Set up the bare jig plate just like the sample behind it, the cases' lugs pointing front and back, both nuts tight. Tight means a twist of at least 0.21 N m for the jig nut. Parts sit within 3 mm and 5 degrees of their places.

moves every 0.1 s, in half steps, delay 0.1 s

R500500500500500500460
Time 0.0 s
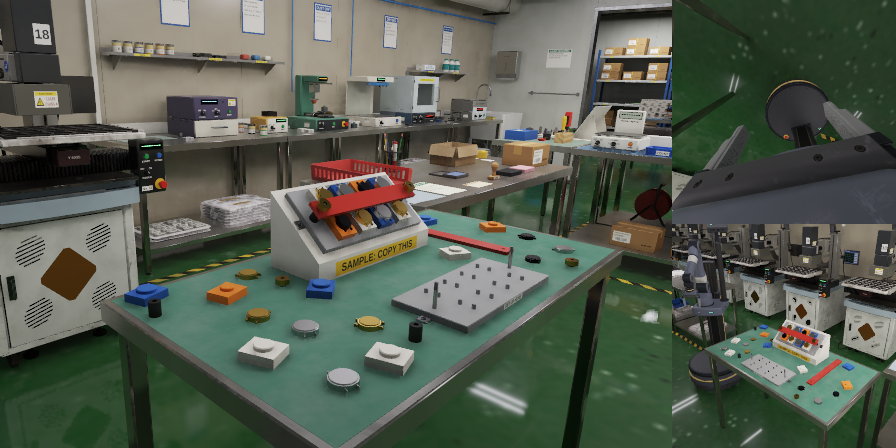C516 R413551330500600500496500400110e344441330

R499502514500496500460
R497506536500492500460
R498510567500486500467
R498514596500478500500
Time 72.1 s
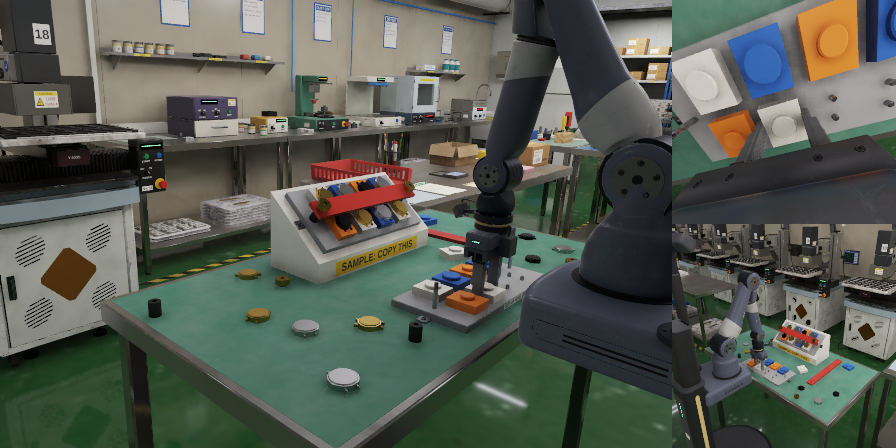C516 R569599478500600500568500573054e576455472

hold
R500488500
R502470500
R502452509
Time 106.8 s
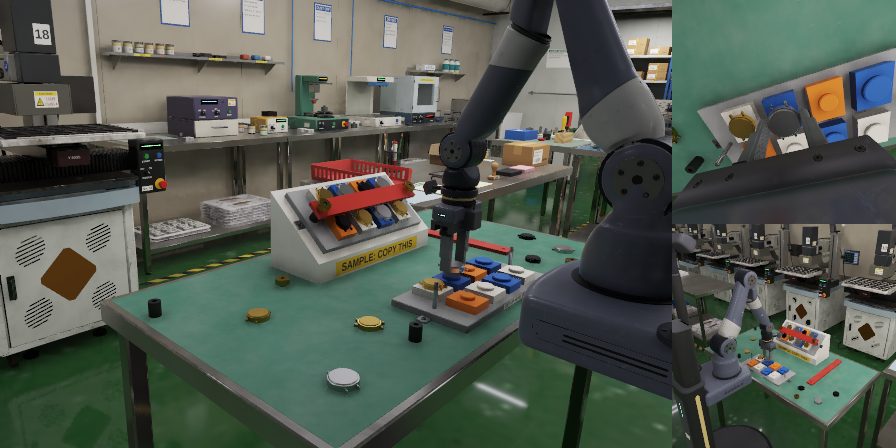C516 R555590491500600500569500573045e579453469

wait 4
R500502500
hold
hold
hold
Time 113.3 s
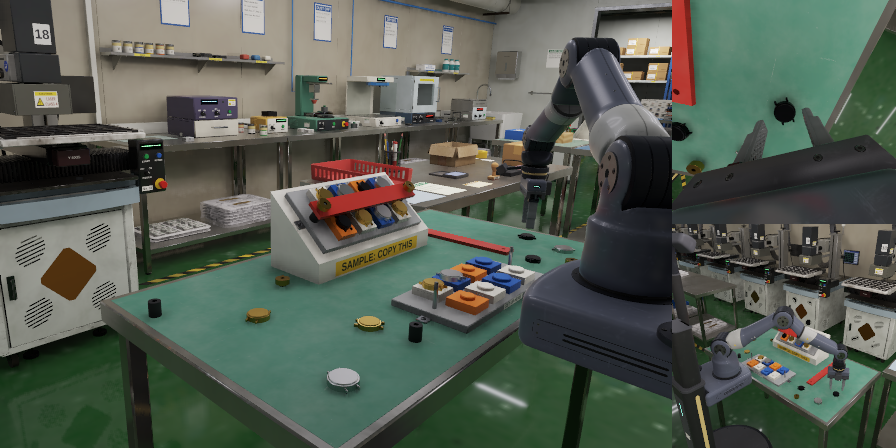C516 R629594589500600500518500598053e621489518

R500516498
R500534498500498500500
R500540498
R500534498
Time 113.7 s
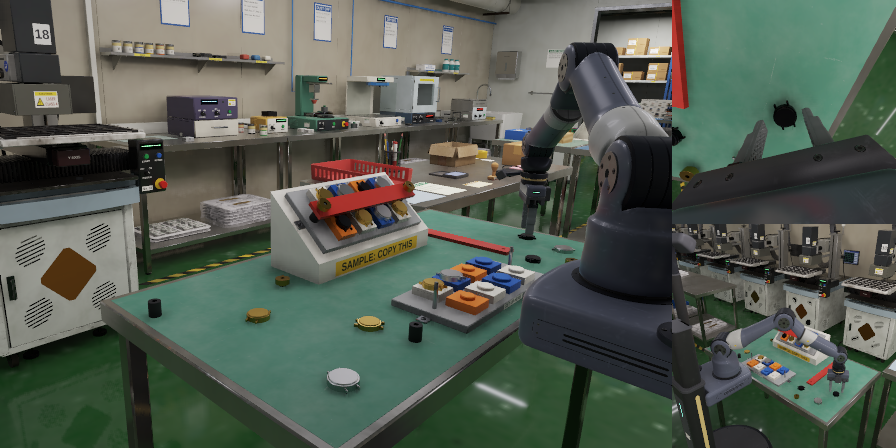C516 R629599589500600500517500599053e622492519

R500522498
hold
hold
R500498498500500500471
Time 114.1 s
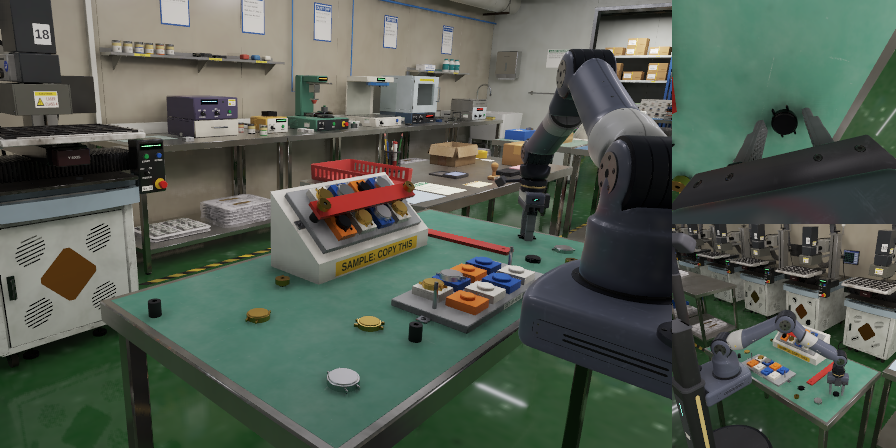C516 R629603589500600500517500599053e622495520

hold
hold
hold
hold
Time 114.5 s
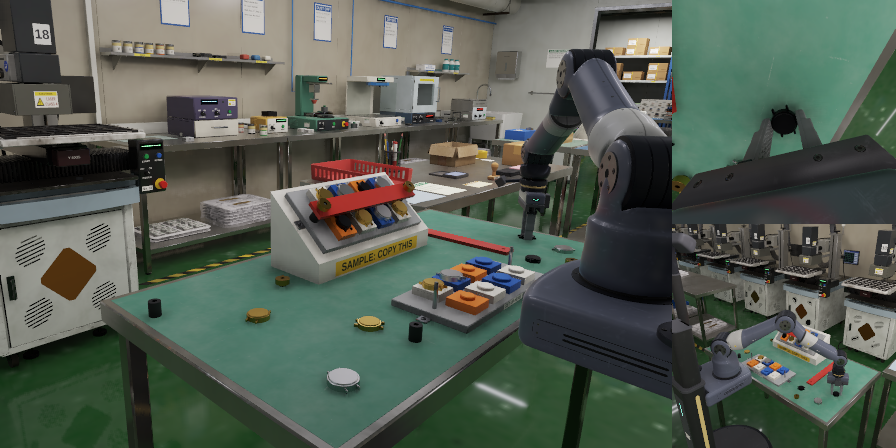C516 R629603589500600500517500599035e622495520

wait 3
R497476495502502500500
R492452490502506500500
R478434470500510500500
R462432446498514500500
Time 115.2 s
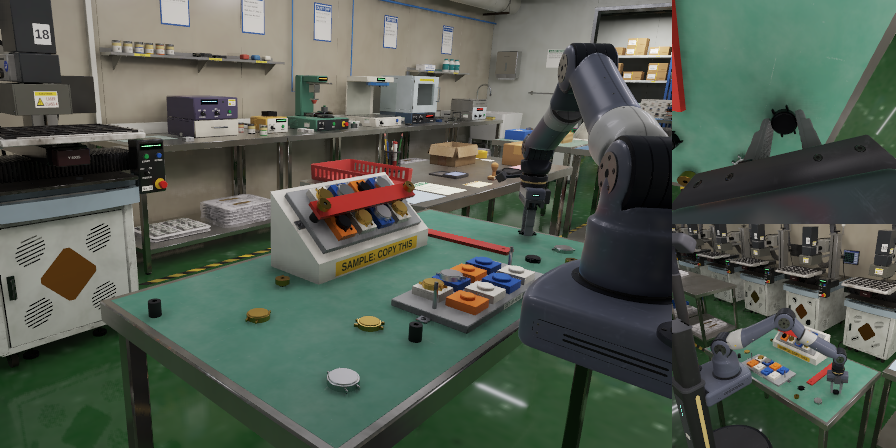C516 R628596588500600501520499598035e621487516

R444440423500516500500
R435454409500518500500
R432472406498518500500
R429480403498516500500
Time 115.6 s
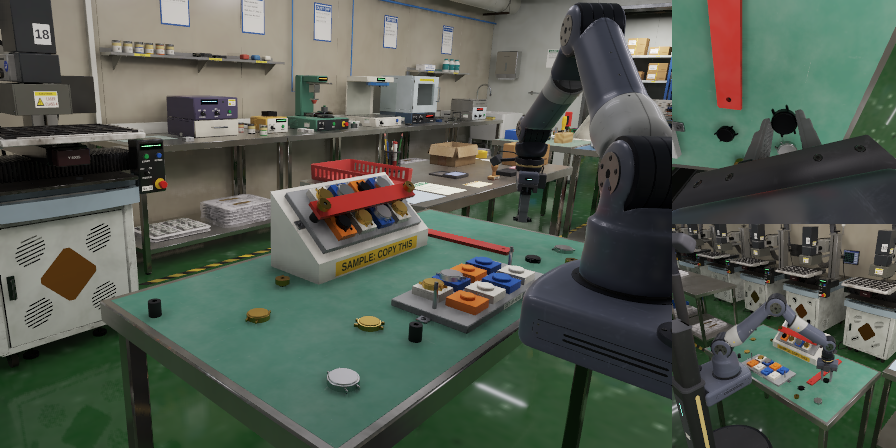C516 R617586574500600501531499595035e615473507

R429488403500516500500
R428492398500518502500
R429496401498518501500
R429498403498518501500
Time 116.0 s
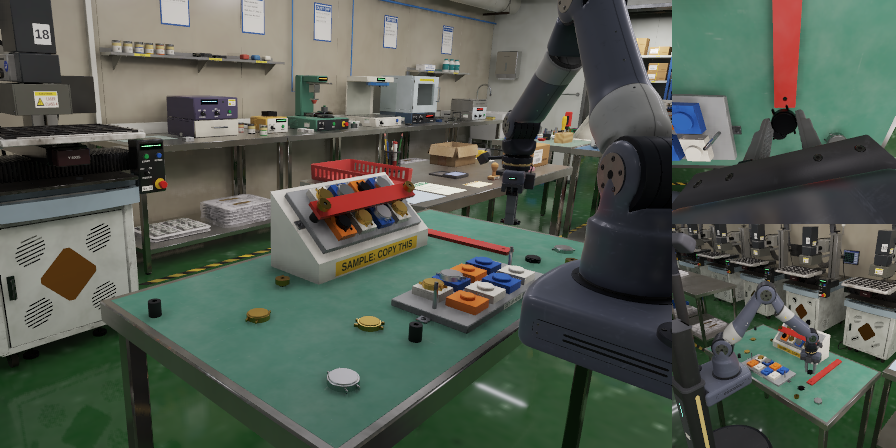C516 R602583553500600501543499590035e607461495

R427498400500518500500
R427498400500518500500
R427500400500516502500
R431500403500516502500
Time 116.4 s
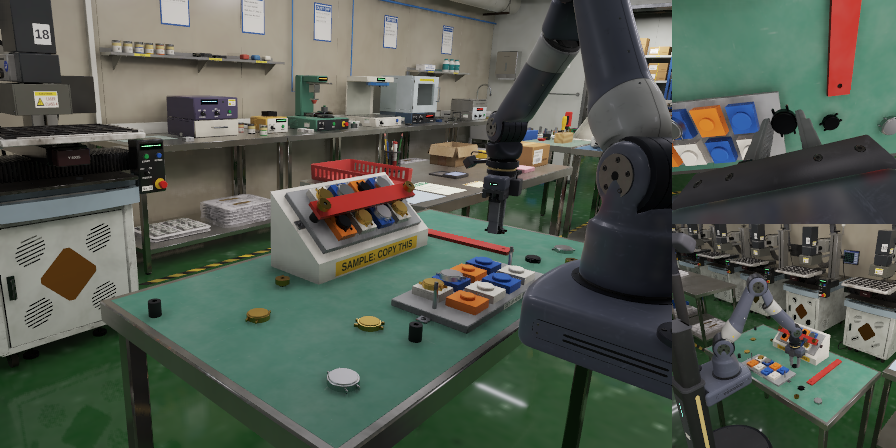C516 R586582531501600501555499584035e600454483

R429502403500518502500
R432508408498516501500
R445518427498514501500
R463526450500510502500
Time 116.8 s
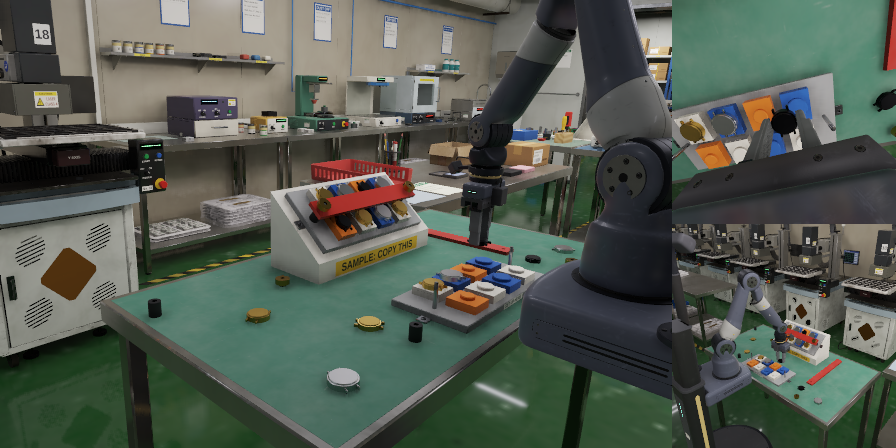C516 R571583510500600501565499576035e592450473

R481530475500506502500
R494528492
R500518500
hold
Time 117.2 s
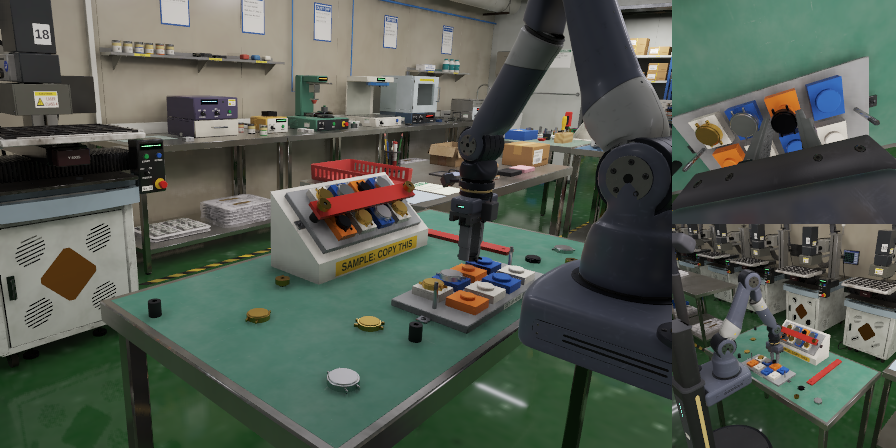C516 R566589503500600500569500573035e586452475

R502500500
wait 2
R500500500
hold
R501502502
hold
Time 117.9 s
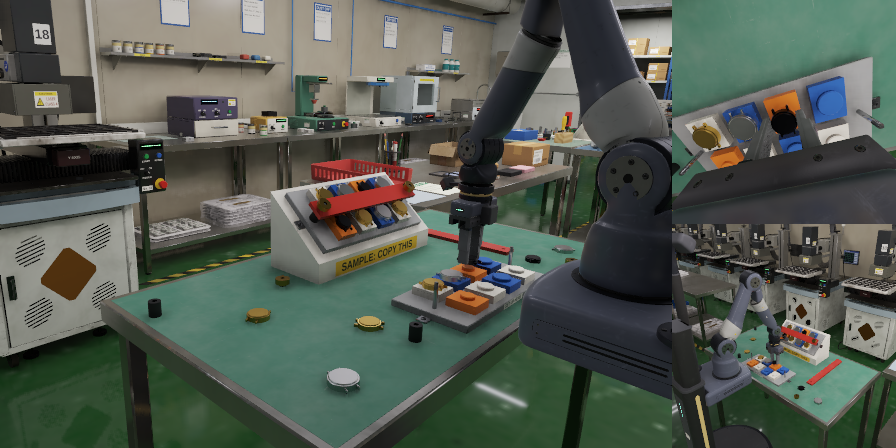C516 R566590503500600500569500573035e586453476

hold
hold
R500502500
R500506502
R500510502500498500500
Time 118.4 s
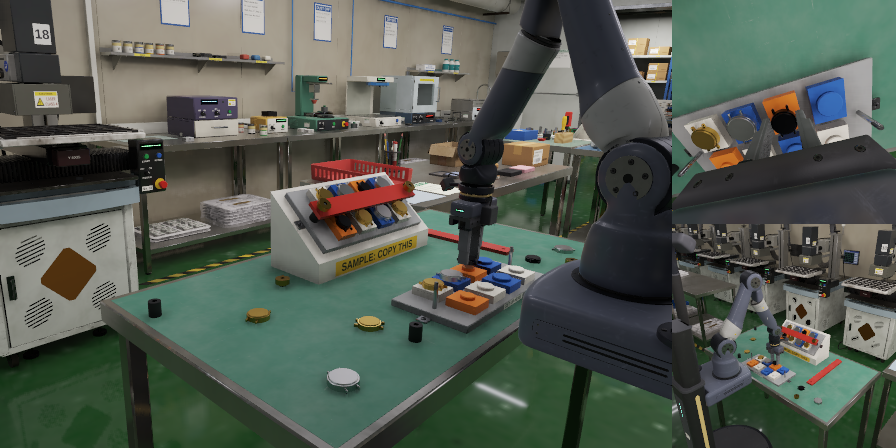C516 R566591504500600500569500573035e586453476

R500510500
R500512500
R502512500
R500512500
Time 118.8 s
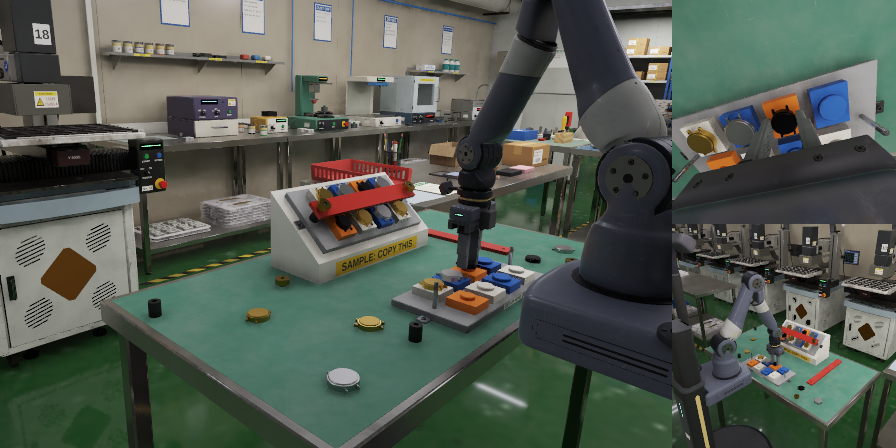C516 R566593504500600500568500573035e584455478

R500510502
R500506502
hold
hold
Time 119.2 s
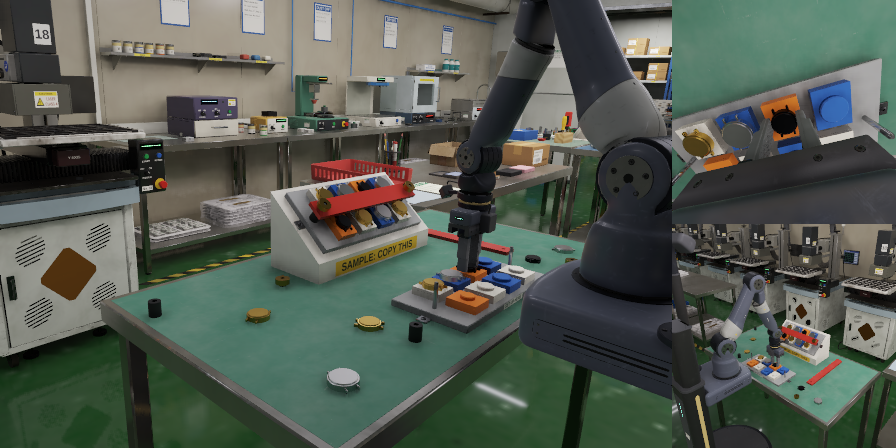C516 R566595504500600500568500573035e583456480

R500500500
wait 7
R500500500500500500510
R500500500500500500508
hold
hold
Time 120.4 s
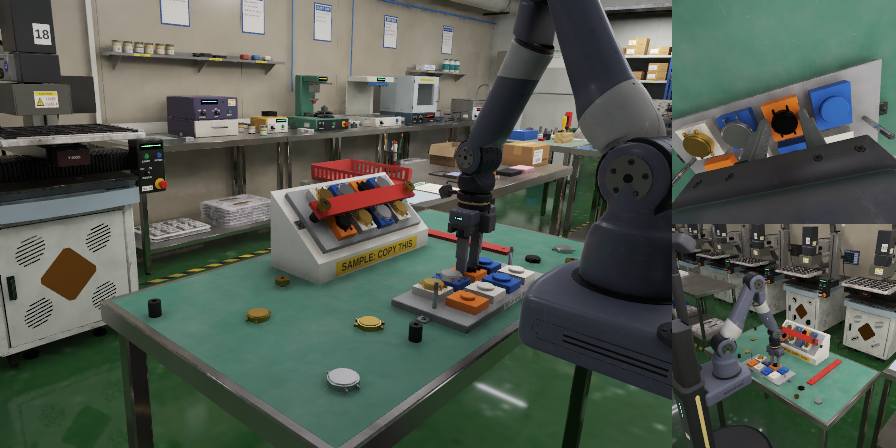C516 R566595504500600500568500573043e583456480

R502494499
R504480501500504500500
R509464506500508500519
R525452523500518500500
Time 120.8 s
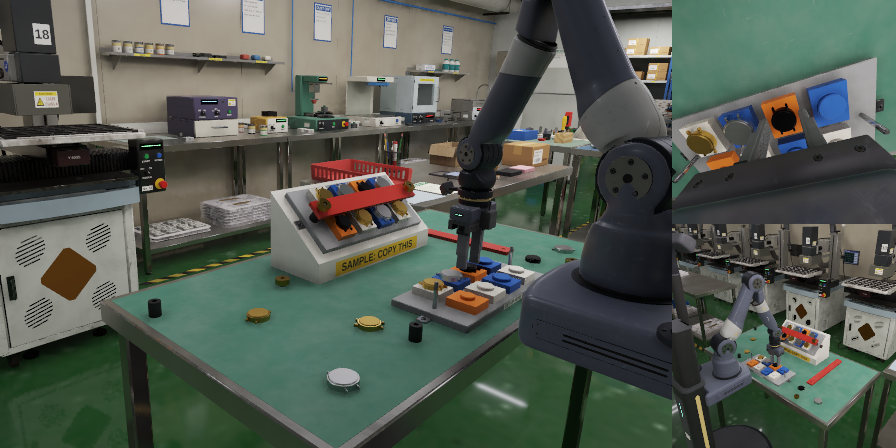C516 R567592504500600500569500572043e584455478

R550450541500530500500
R575460557500538500500
R589474566500540500500
R595486574500542500500
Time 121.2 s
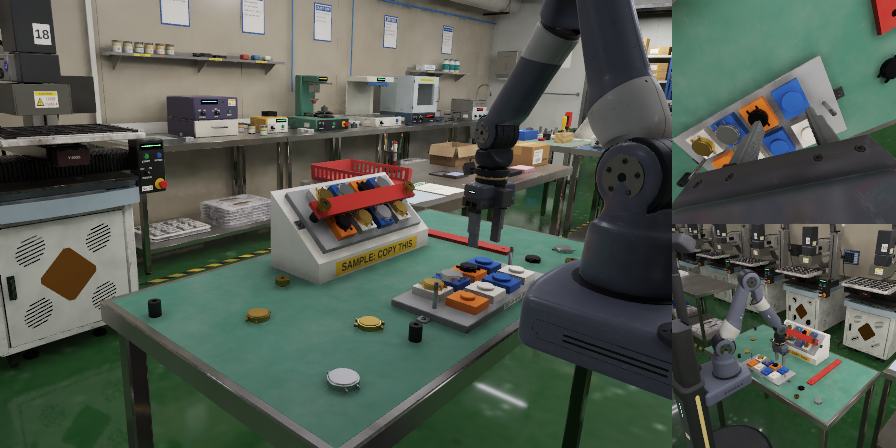C516 R578583514499600500584500554062e595450475

R597496577500542498500
R597502577500542498500
R595508574500542498500
R592516571500540498500
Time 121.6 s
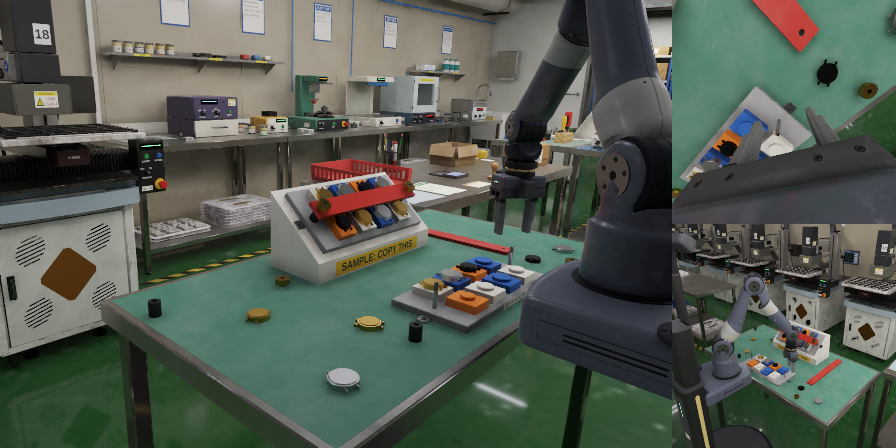C516 R601582532499600500598501522062e607453484

R583526565500538498500
R559538547500530498500
R533544526500520498500
R512538509500510498500
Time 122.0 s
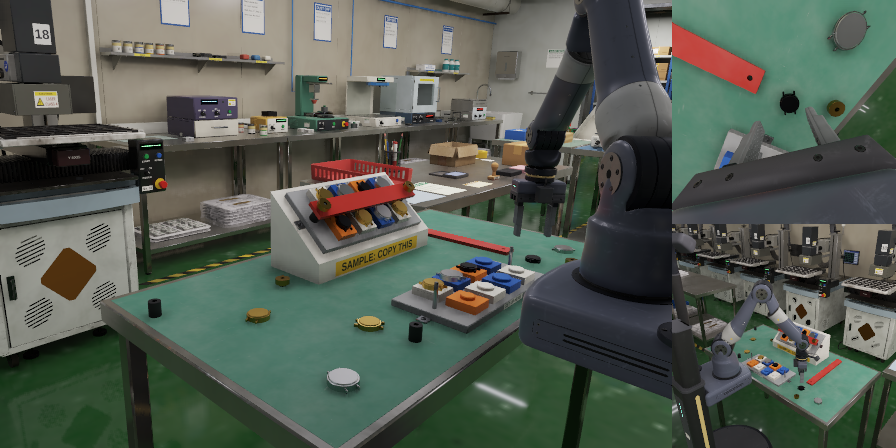C516 R614589543500600500600500500062e614461494

R503528503502504500500
R500514500
R500506498
R500502498
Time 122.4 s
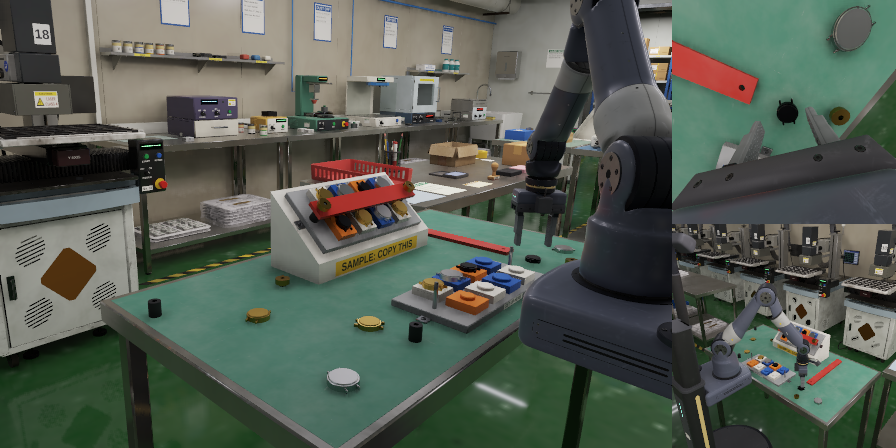C516 R615593543500600500600500498062e614463497

hold
hold
R502490500500490500500
R507482504500480500500
R516480510500470500500
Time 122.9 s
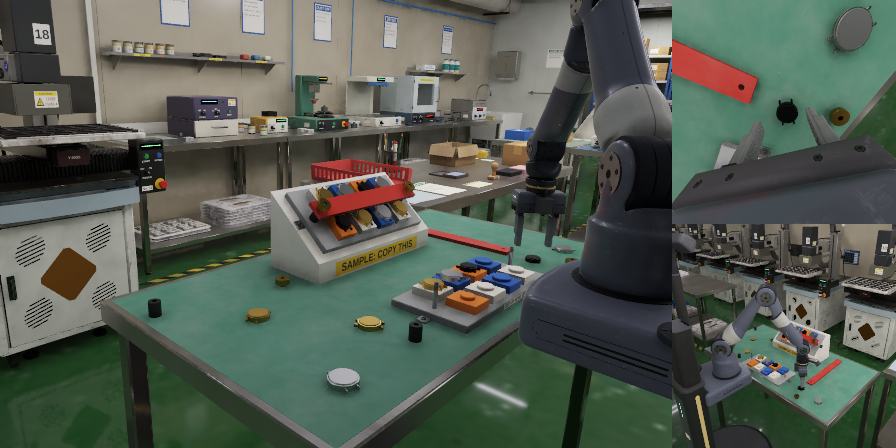C516 R615593543500600500600500501062e614463497

R524480518500462500500
R535484525500452500500
R544488529500446498500
R550492532500442498500
